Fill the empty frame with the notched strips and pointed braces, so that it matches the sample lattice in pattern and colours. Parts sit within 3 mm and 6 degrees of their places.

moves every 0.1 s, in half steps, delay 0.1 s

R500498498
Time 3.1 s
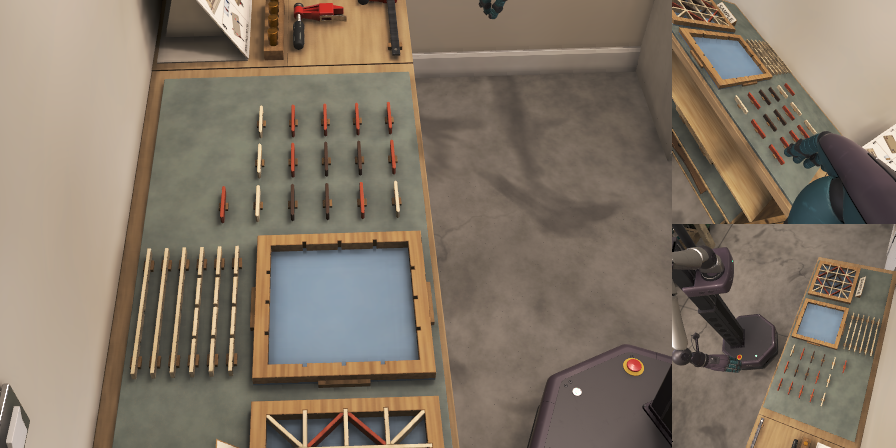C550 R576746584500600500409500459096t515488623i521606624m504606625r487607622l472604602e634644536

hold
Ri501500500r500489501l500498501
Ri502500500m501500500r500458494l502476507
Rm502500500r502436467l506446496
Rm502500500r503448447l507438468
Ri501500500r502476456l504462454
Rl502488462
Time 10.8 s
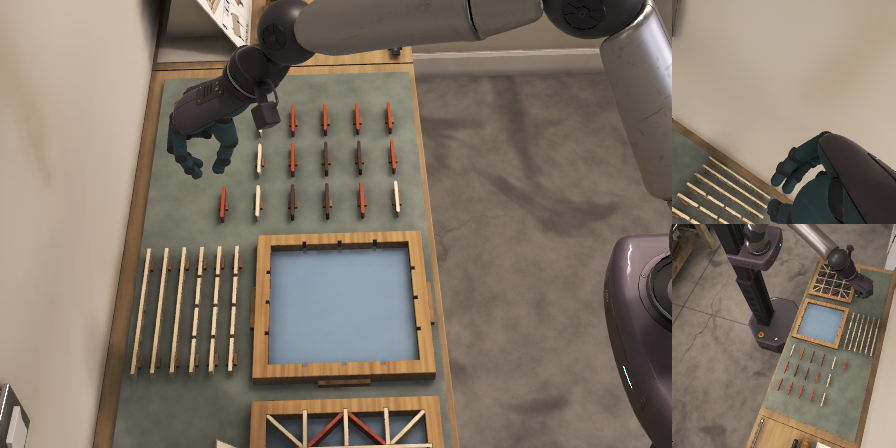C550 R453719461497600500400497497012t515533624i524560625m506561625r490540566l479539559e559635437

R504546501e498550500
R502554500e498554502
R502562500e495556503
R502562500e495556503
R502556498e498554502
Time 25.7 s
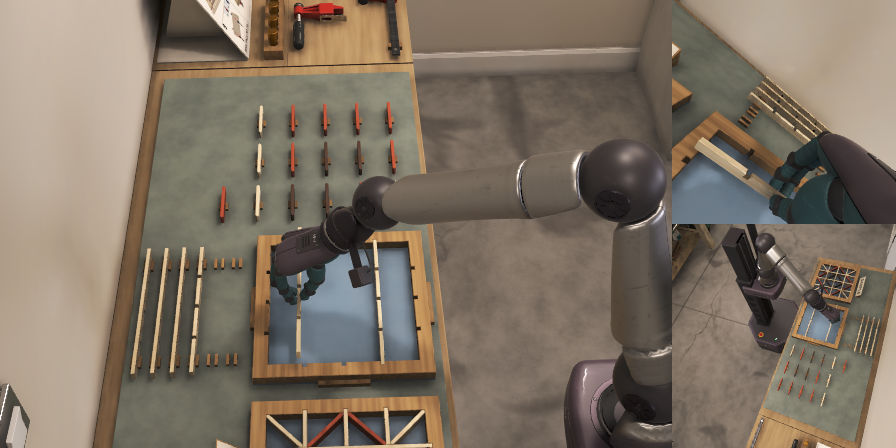C550 R485794463495600503400495498001t515538624i523554626m507554626r490541557l478541552e586698433

R569516503m498491495r500501499l500501499
R540512502
hold
Rr499501499
hold
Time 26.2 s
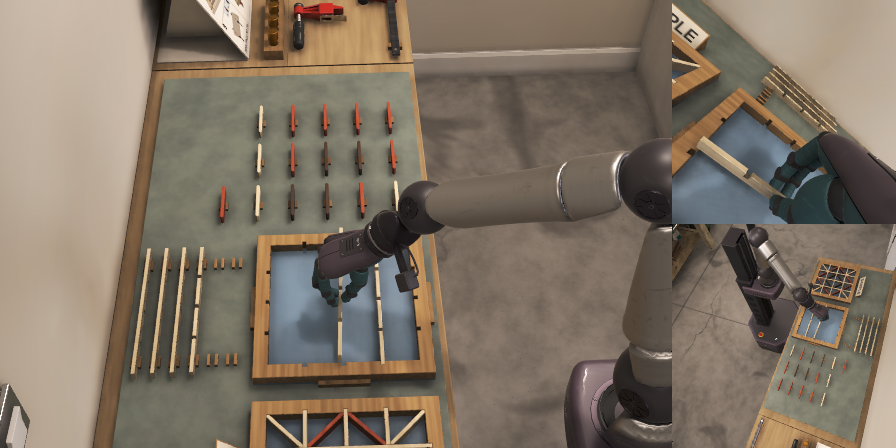C550 R496796463495600504400495498001t515538624i523554626m506554625r490542556l478542551e591696432

hold
R502502500500498500500
R500506498502494500500
R500510498504492501500
R502512498506494499500
R506512499
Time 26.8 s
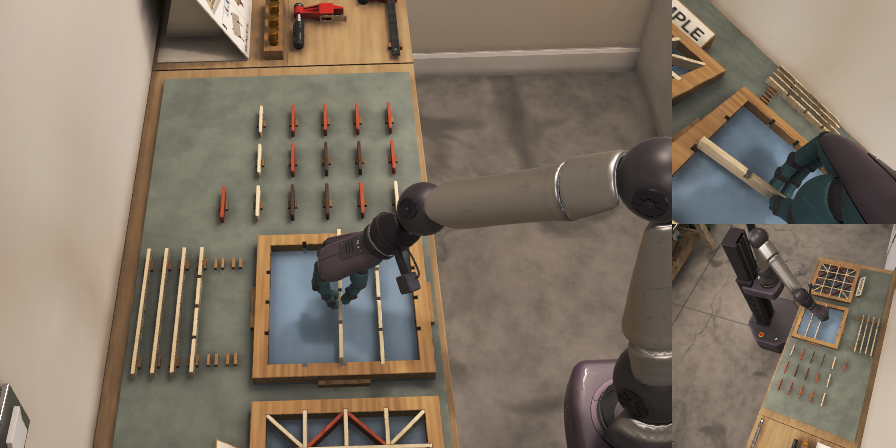C550 R496798463495600506400496494001t515538624i523554626m506554625r490543556l478542551e590697433

R510508500
R511504498498500502500
R507502495494502501500
R503504494492500500500
R499506496492500500500
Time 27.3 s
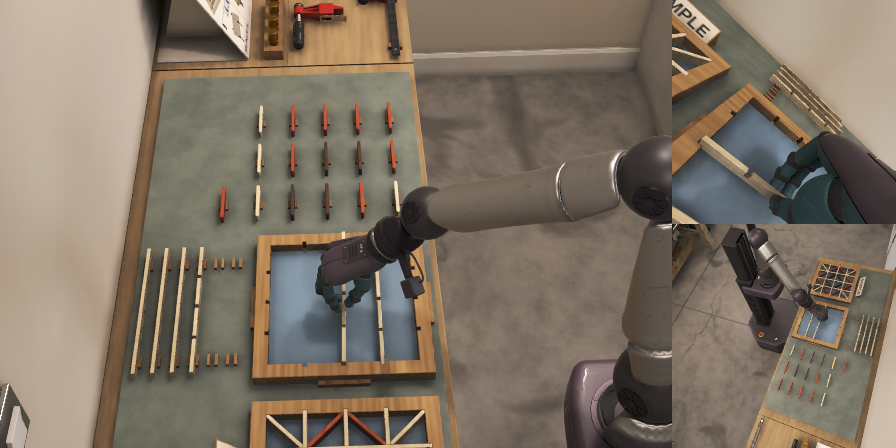C550 R497799462495600504400496495001t515538624i523554626m506554625r490543556l478542551e591697433

R496504499492500500500t501516494i498491496m500492497
R492504498
R496504499498500500500
R502506498
R506504499
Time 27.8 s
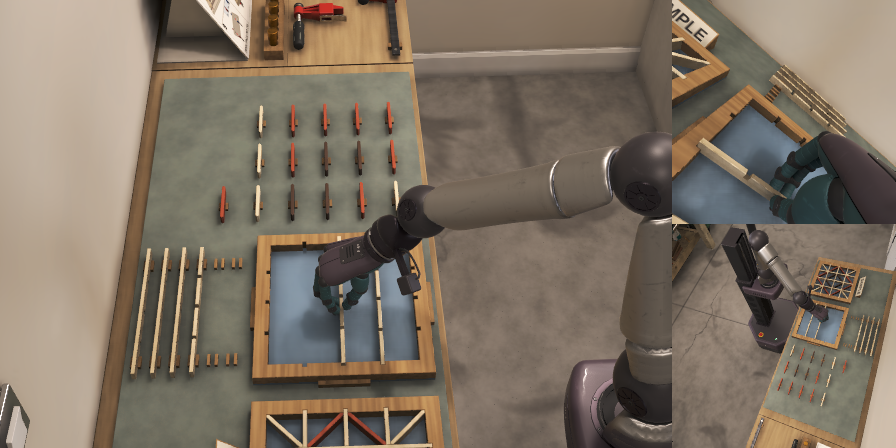C550 R496800462495600501400495495001t515538624i523554625m506554626r490543556l478542551e589698435

R504508501
R502510502
R502514502
R502512500
hold
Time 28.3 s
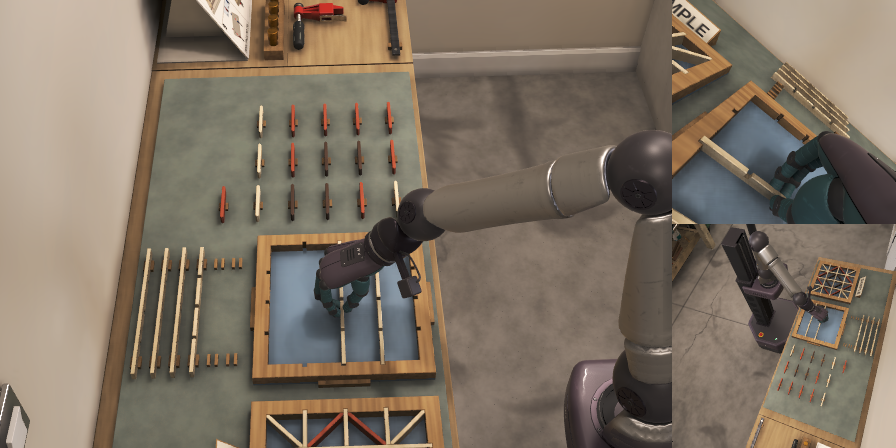C550 R496803463495600501400495495001t515538624i523554625m506554626r490543556l478542551e588698437

hold
R502500500t501515495i499493497m499493496
R502498500t500507498i499497499m500497498
Rt500499500i500501500m500501500
Rt500497500i500502500m500502500
R502494500t500495500i500504500m500504500
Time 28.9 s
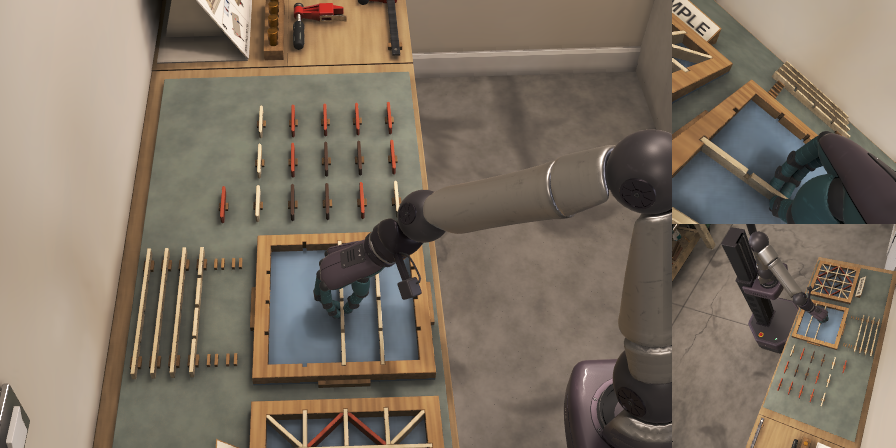C550 R496803463495600501400495495004t515536624i523556626m506555626r490543556l478542551e588698437

R502486500t500495500i500505500m500507500r500498502l500499501
R502474500t500498500r500498506l501498505
R498466500m500503500r500500505l500498504
R484462499r500500504l501498504
R465466499l501499504
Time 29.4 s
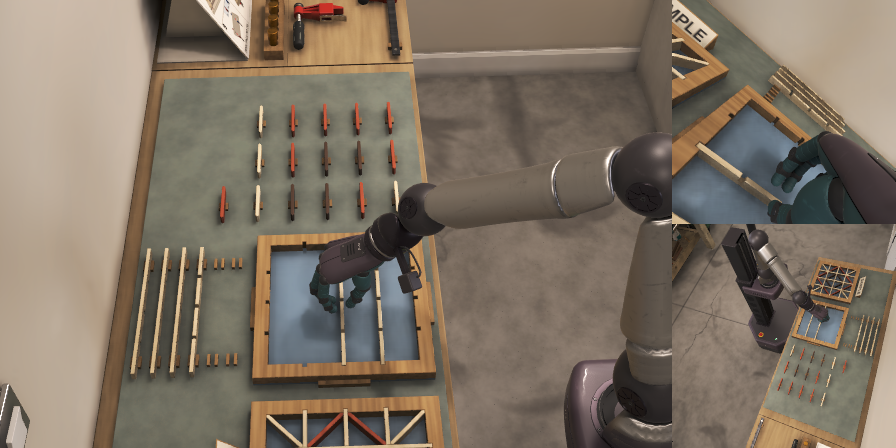C550 R495798463495600501400495495013t515533624i523561626m506562626r490541561l478540555e590697434

R439474498r500500502l501499504
R417484496r500500502l500500503
R397494496498502500500m500499500r500500502l500500502
R387498496r500500502
R382498497r500500502
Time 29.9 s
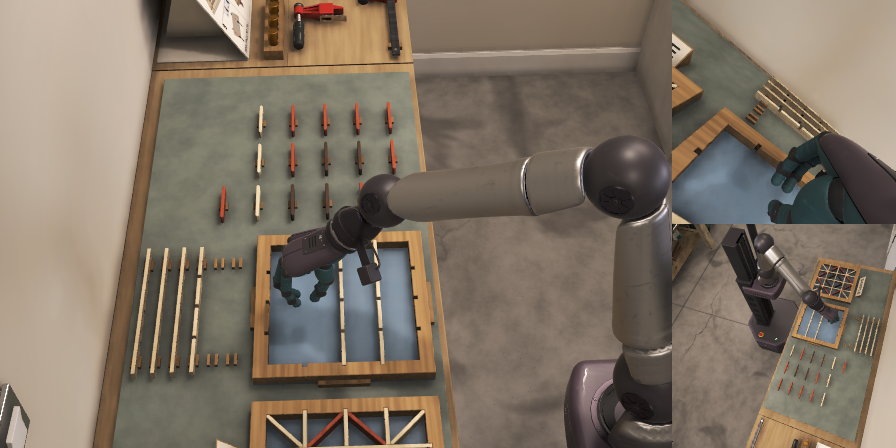C550 R477795462496600500400496495013t515533624i523561626m506561626r490541564l478539560e578701437

R385498496500502500500
R385498496r500499501
R385498496500502500500e407552494
R389500497
R397500496500502502500
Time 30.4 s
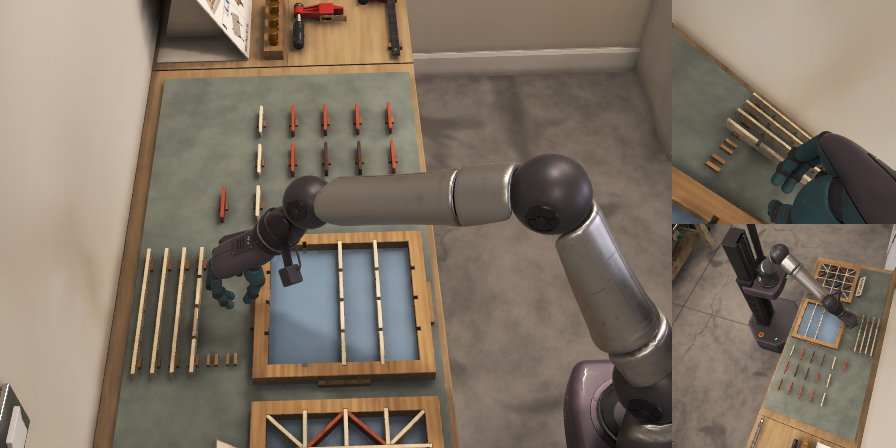C550 R451794462497600500400497496013t515533624i523561626m506561626r490540566l478539560e557712438

R417504496
R439504498500502502500
R467504500
hold
hold
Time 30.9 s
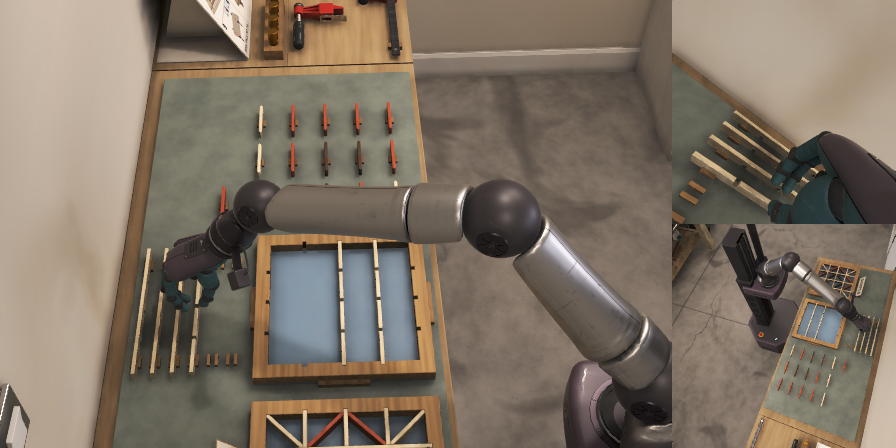C550 R438796461497600500400497497013t515533624i523561626m506561626r490540566l478539560e548720438

hold
hold
R500512500
R502524500
R502534498
R502534498
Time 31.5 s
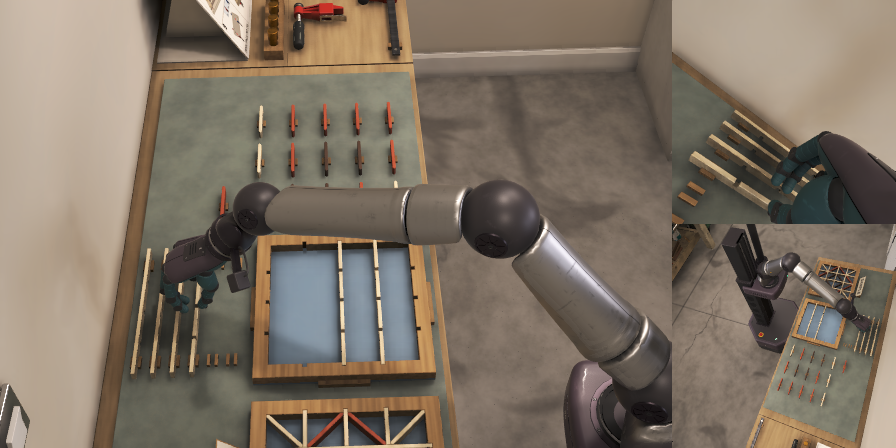C550 R438798461496600500400496498013t515533624i523561626m506561626r490540566l478539560e547721439

R502528498
R502522500t500505500i500495500m500494500
R502512500
R502506500t500505500i500494500m500494499
R502502500502500500500t500505500i500494500m500494499
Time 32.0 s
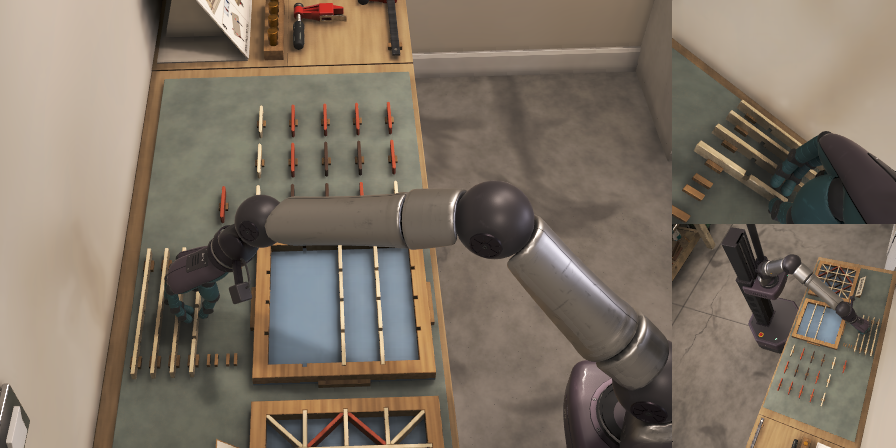C550 R438804461496600500400496498005t515537625i523557626m507556626r490540566l478539560e546722439

Rt501500500i500494500m500499500
Rt501507497i499497498m499497498l501500499
Rt502514495i498495497m499494497r500500497l501500497
R504494499t502519493i498493496m499492496
R502484498r500500497
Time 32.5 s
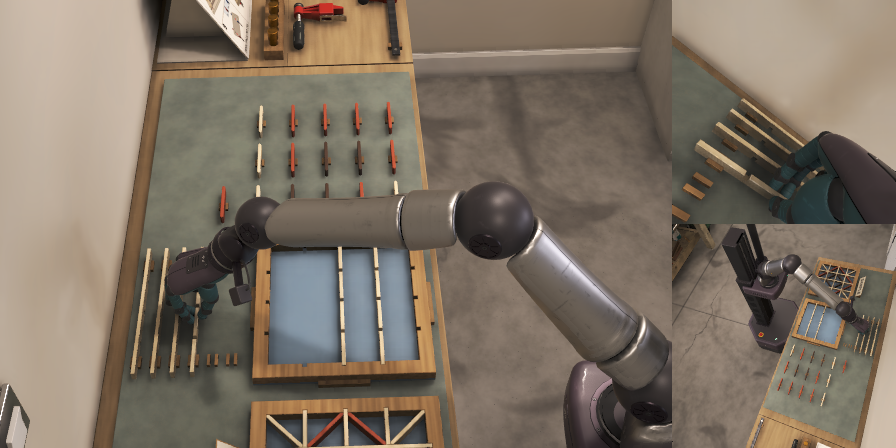C550 R438804461496600500400496497002t515538624i523555626m506554625r490540564l479539558e546722439

R502470500i499491497m499491496r500500497l501501497
R504462499
R522456500r500500497
R545456501r500501497l500500498
R575464502502500500500
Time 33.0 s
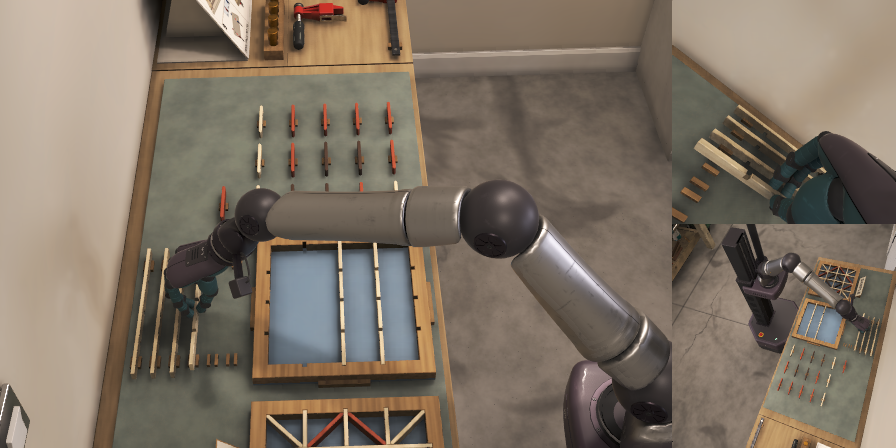C550 R439797461496600501400496498001t515538624i525554626m505554626r490540560l479540554e550718438

R599474503i497492496r500501497l500500498
R621486505504502501500
R631494505
R630500503504502499500r500501499l500501499
R622506503
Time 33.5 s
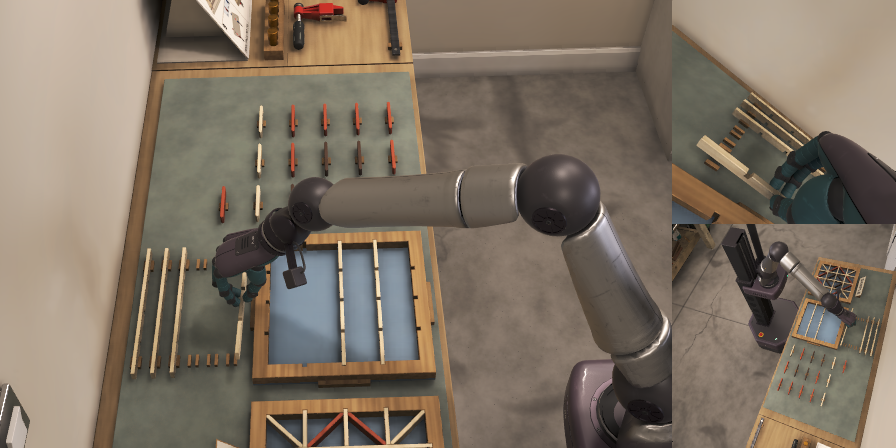C550 R463793462495600503400495498001t515538624i523554625m505554626r490541557l479540552e570704436

R600512501502500498500
R575514502t501517494r499501499l500501499
R543512500
R520506502
hold
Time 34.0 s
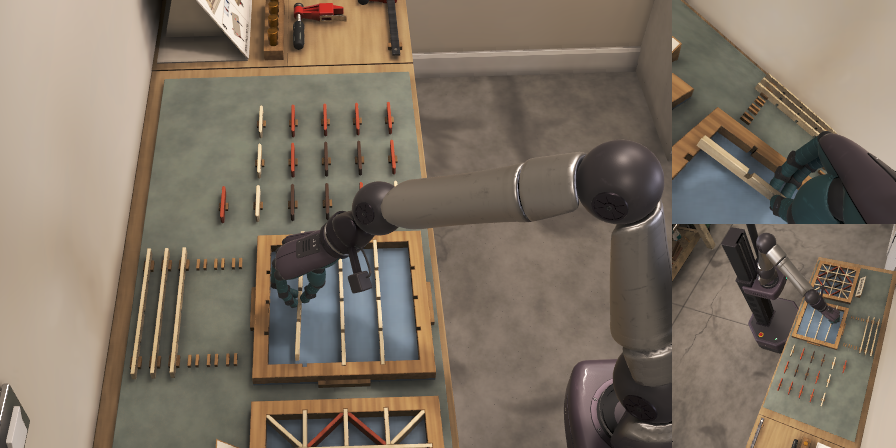C550 R481796462496600504400496499001t514538624i523554625m505554626r490542556l478542551e580700435

hold
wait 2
R502498500502498500500
R500502498508496500500
R500504498516494499500
R501508496516496499500
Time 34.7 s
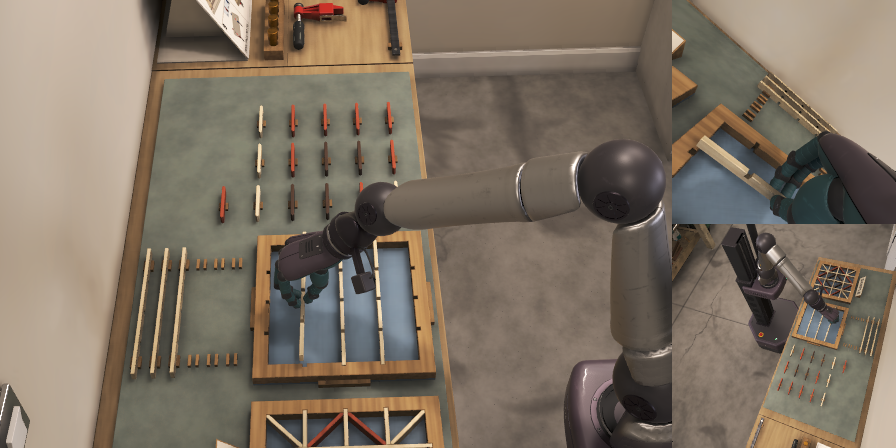C550 R481796463496600507400496497001t514538624i523554625m505554626r489542556l478542551e580700434

R503510496512498500500
R508510500
R512506500500500500500
R511504498496500501500
R505502495492500500500
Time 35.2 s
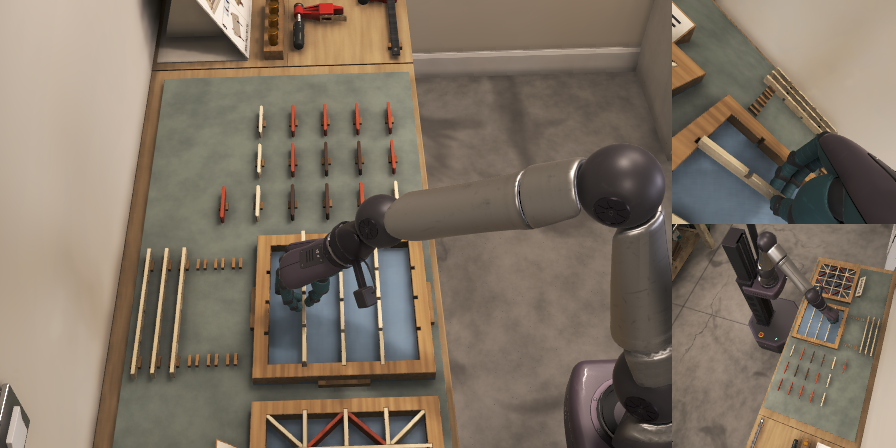C550 R482798463496599513400497495001t514538624i523555625m505554626r489542556l478542551e580699433

R501504494490500500500
R497504495492500500500
R494504499494500501500
R494504499
R500504500
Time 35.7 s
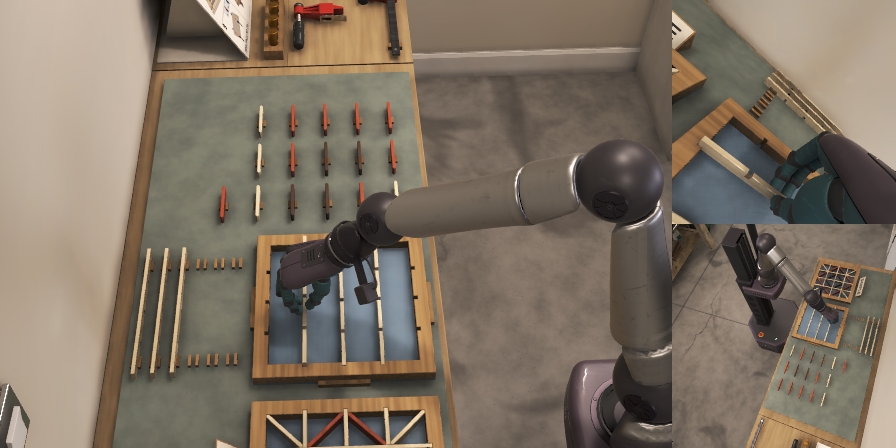C550 R481799462496600507400496496001t514538624i523554625m505554626r489542556l478542551e579700436

R506504499
R506508501
R504510503
R502512502
R502512502
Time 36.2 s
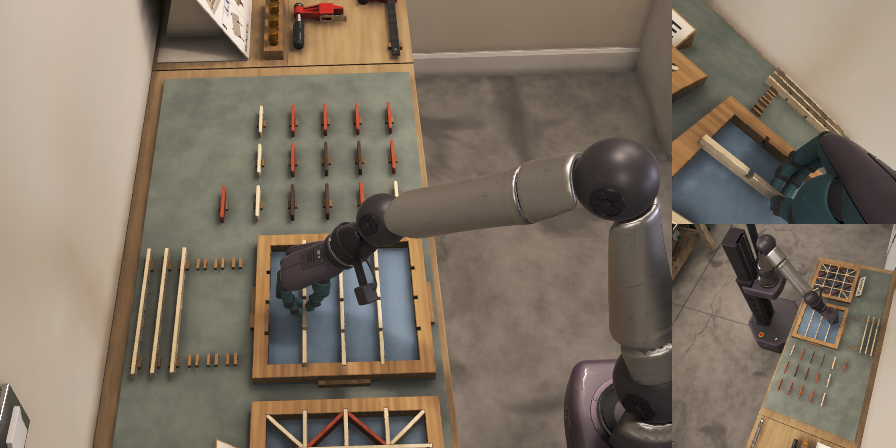C550 R481801462496600507400496496001t514538624i523554625m505554626r489542556l478542551e579701437

hold
hold
R502500500
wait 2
R502498500t501511496i499494498m500494497
Rt500503499i500499499m500498499
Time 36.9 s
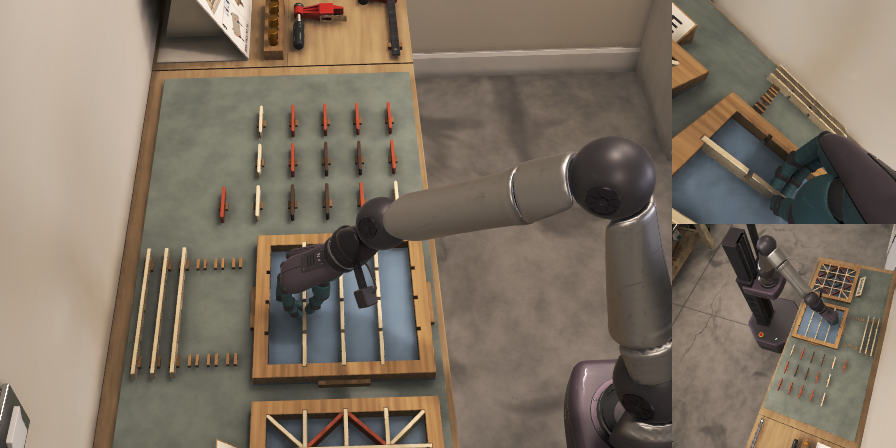C550 R481803462496600507400496496001t514538624i523555625m505554626r489542556l478542551e578701438

R502496500t500498500i500502500m500502500
Rt500497500i500504500m500504500
R502492500t500496500i500505500m500505500
R502486500i500503500
R502474500m500503500r500498502l500499501
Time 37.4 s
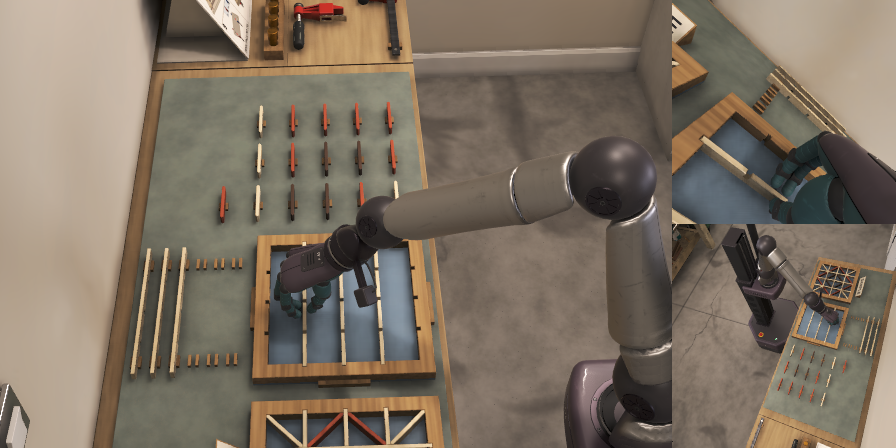C550 R481802462496600507400496496011t514534624i523560625m505559626r489542556l478542551e579701437

R500466500t501499500i500501500r500498506l501498505
R484462499m501501499l500499504
R464466497498500500500l501499503
R434476493r500500502l500500502
R412486493496500499500r500500502
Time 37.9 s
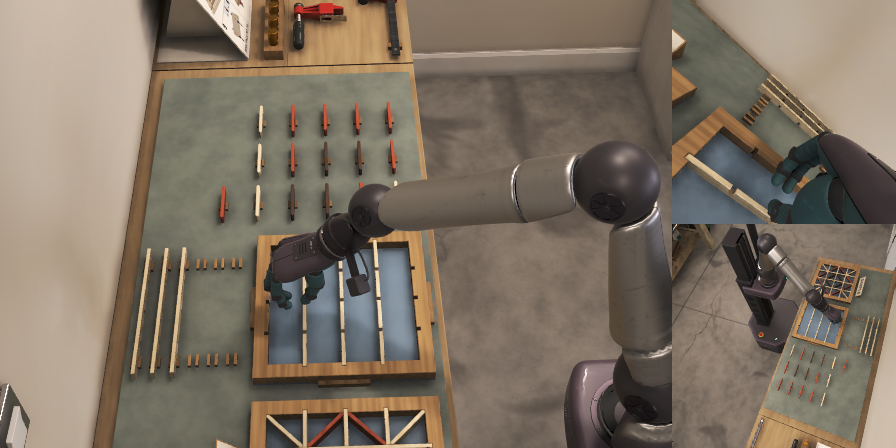C550 R476795462496600506400496496013t515533624i523561625m506561625r490540562l478540555e577701435

R392494491496502499500l500500502
R382498491496502499500r500500502
R377498492496502501500r500500502l501500502
R377498492496500501500r500500502
R383498493496500501500
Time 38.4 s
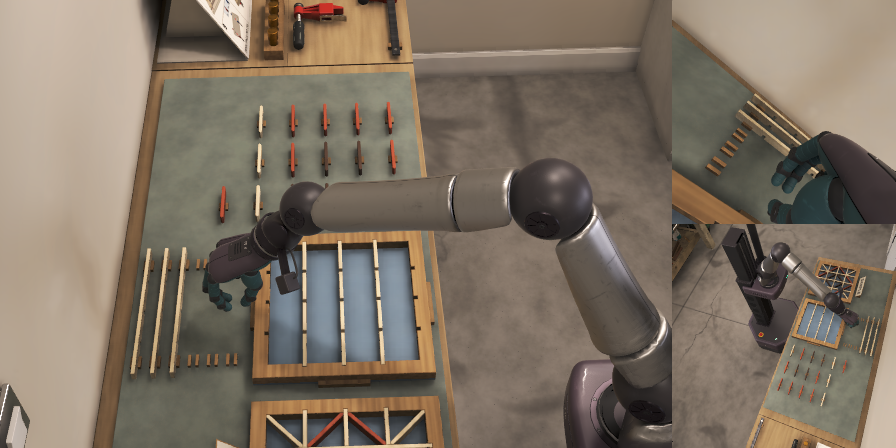C550 R449794460497600503400497497013t515533624i523561625m506561625r490540565l478540558e557712437

R393500493l500500501
R414502493498502502500
R436502494498502502500
R464502497
hold
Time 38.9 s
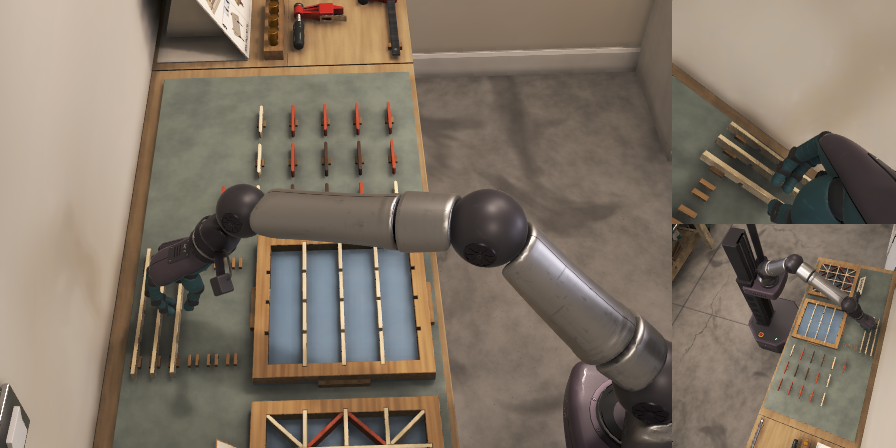C550 R431795459497600500400497497013t515533624i523561625m506561625r490540566l478540559e543725437

hold
hold
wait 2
R500512500
R500524500500500502500
R502536500
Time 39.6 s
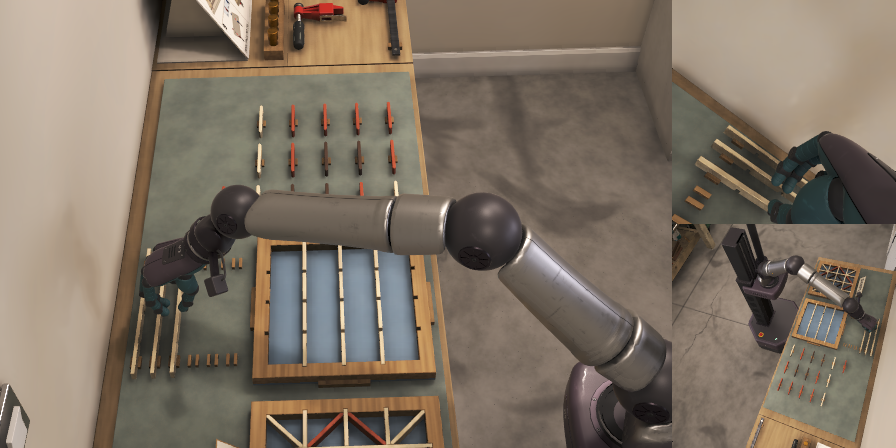C550 R430796459497600500400497498013t515533624i523561625m506561625r490540566l478540559e542726437

R502536500
R502530500
R502524500t500505500i500496500m500495500
R502514500
R502506500t500505500i500496500m500495500
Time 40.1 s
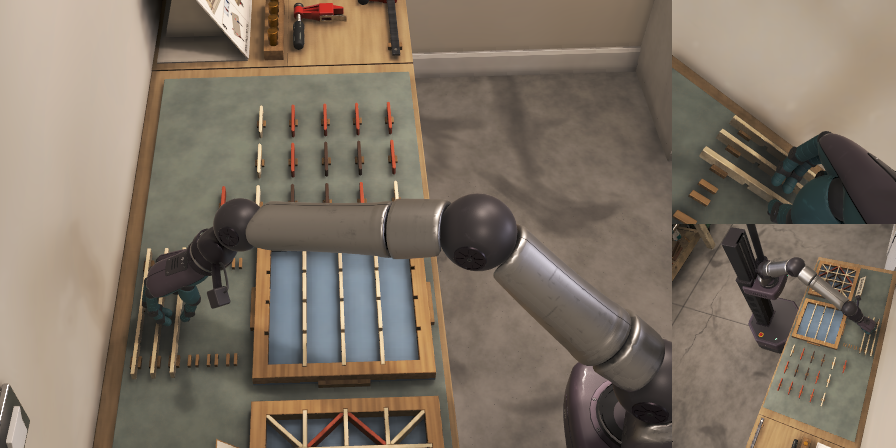C550 R430803459496600500400496498009t515535624i523559625m506559625r490540566l478540559e541727439

Rt500505500i500495500m500495500
R502500500t500499500m500499500
Rt500502500i500499500
R502500498t501509497i499498499m500497498r500500499l501500499
R502492498t502516494i499496497m499494497r500500497l501500498
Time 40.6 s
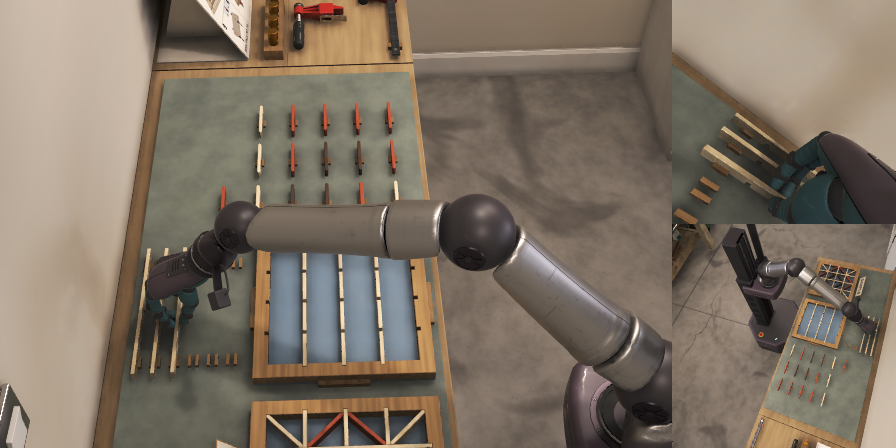C550 R430804459496600500400496498004t515537625i524555626m506556625r490540566l478540559e541727439

R502484498t502518493i498493497m499492496l501500497
R502470500i498492497r500500497
R504462501i498491497m500491496r500500497l501500498
R511456504500506500500l501500498
R521458506500516500500r500500497l500500498
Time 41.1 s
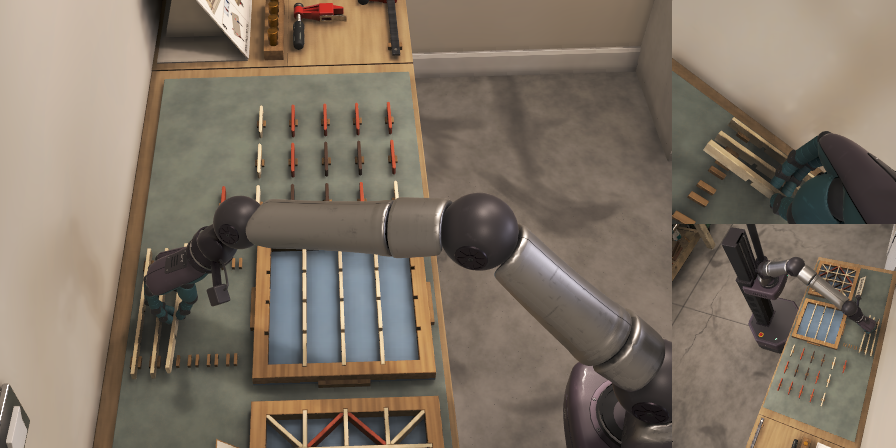C550 R430799459496600500400496498001t515540624i523556625m506555625r490540561l479540556e542725438

R537464511500526500500
R550474518500536500500r500501497l500500498
R559486522502542498500
R562492524502546498500
R564498525502548498500i499492497r500501498l500501498e522470431
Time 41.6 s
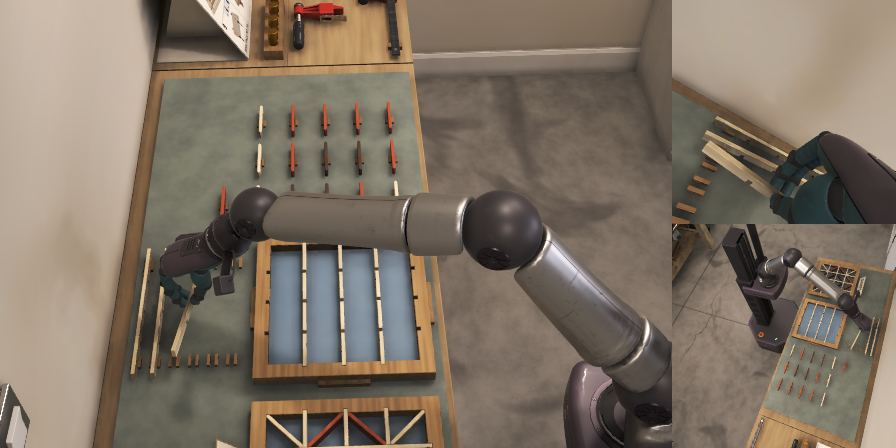C550 R440793463496600502402496521001t515540624i523556625m507555625r490541558l479540553e549716428

R564498527500548498500e520476430
R564498525500548500500
R564496525502548500500r500502499l500501499
R564498525502548498500
R564498525502548498500
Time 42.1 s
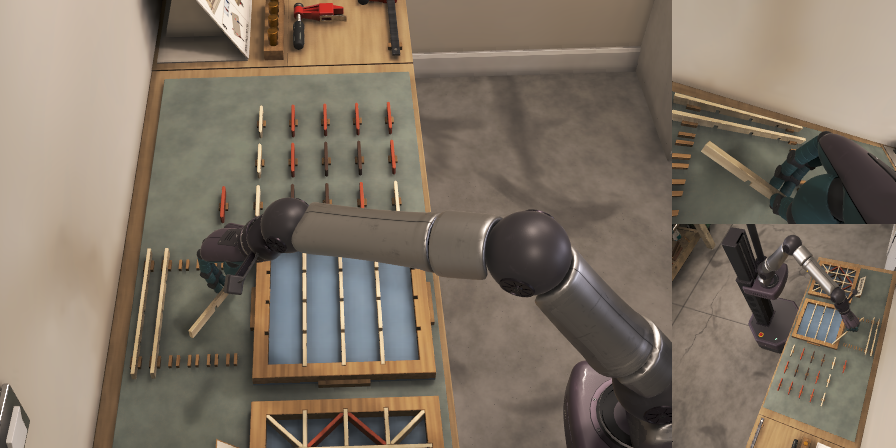C550 R454793468497600503417496555001t515539624i524555625m507555625r490542556l478541551e553711414

R564500525500548498500
R564500525500548498500
R564500525500548498500
R564500525502548498500
R564500525502548498500
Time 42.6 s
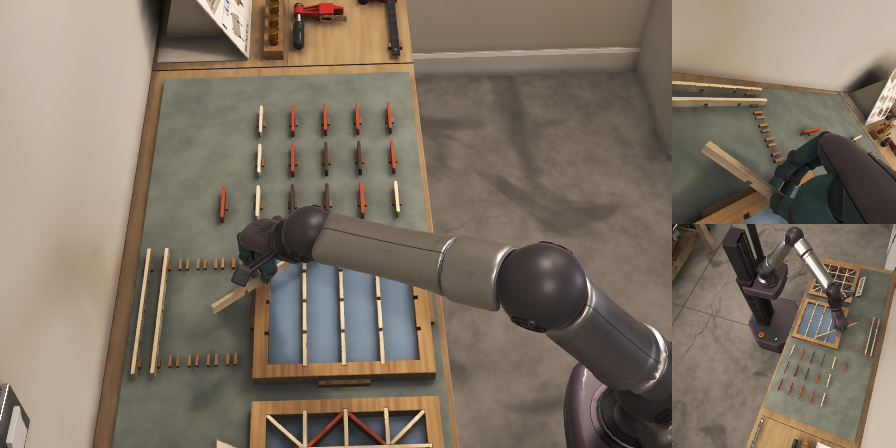C550 R468793474500600504442497582001t515539624i524555625m507555625r490543556l478542550e554712402

R564498527502548498500
R564498527500548498500
R564500527500548498500
R562502524500546498500
R559506524500544498500
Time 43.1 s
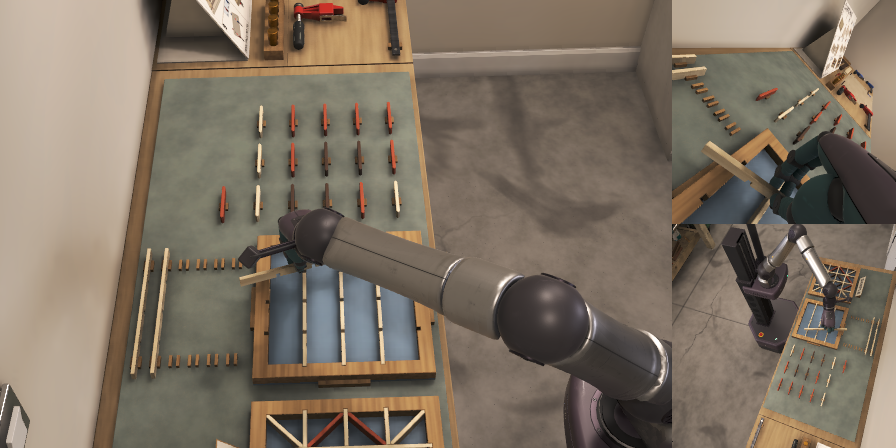C550 R482793479502600505476496597001t515539624i524555625m507555625r490543556l478542550e553715394

R547512519500536498500
R536516515500526498500
R521512508500514498500
R511506504
R504500501500502500500
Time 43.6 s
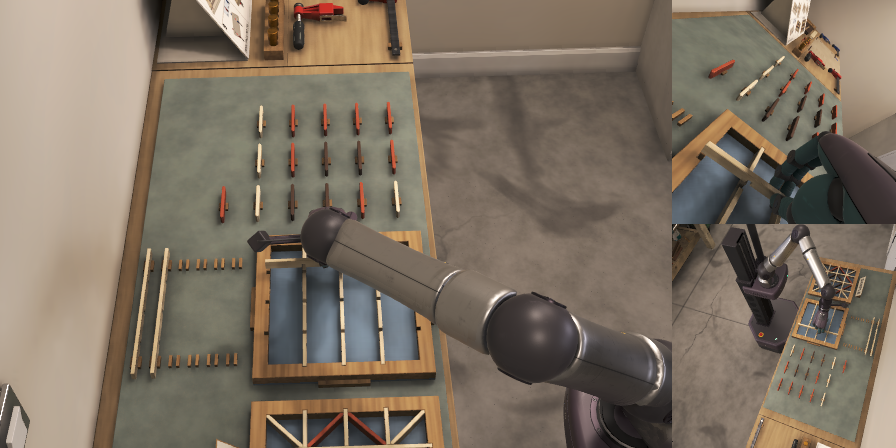C550 R490796482504600504497496600001t515539624i524555625m507555625r490543556l478542550e550718392

hold
hold
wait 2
R502502500500500498500
R500506500503498494500
R500510500503496493500
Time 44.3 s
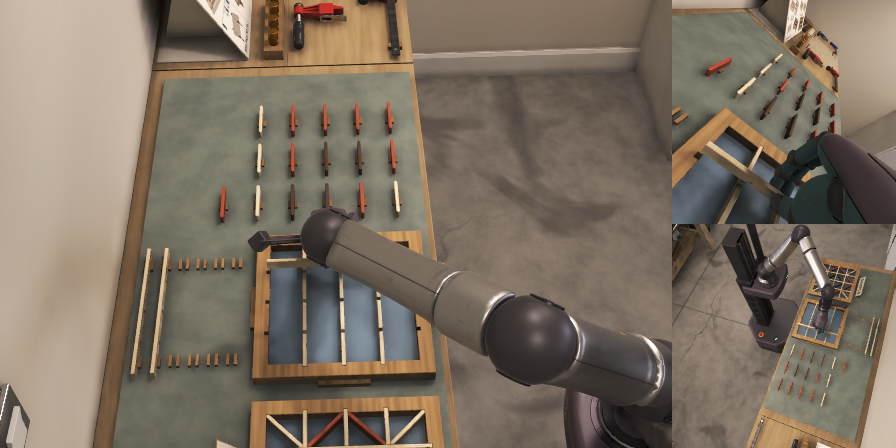C550 R490796482505600505498495600001t515539624i524555625m507555625r490543556l478542550e550718392

R500512500502496492500
R500512498
R501508494
R500506492
R497504493501502506500
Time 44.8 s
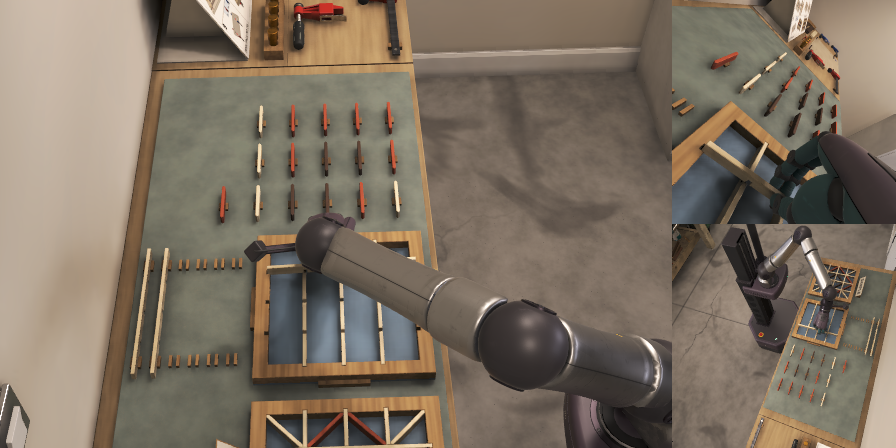C550 R490799481509599506496495600001t515539624i524556625m507555625r490543556l478542550e548720391

R496504497500500508500
R498504502500500510500
R499504506498500508500
R500504508
hold
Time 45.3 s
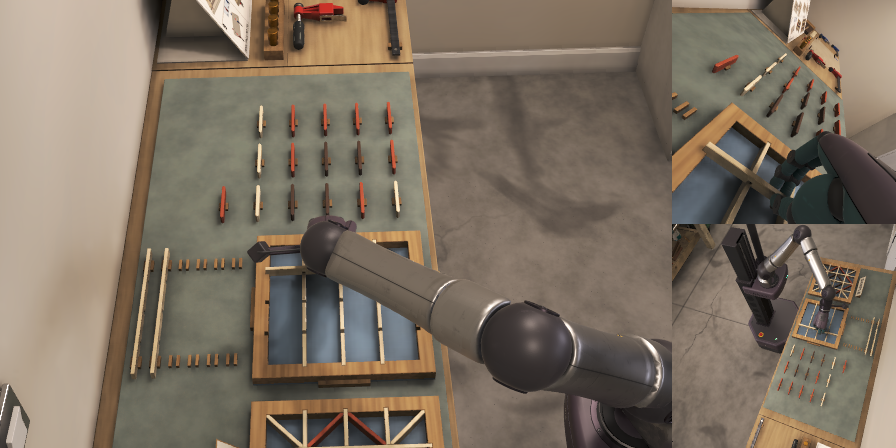C550 R489800482503600505497495600001t515539624i524555625m507555625r490543556l478542550e549719391

R500504500
R503504496
R504508499
R504510501
R504512503
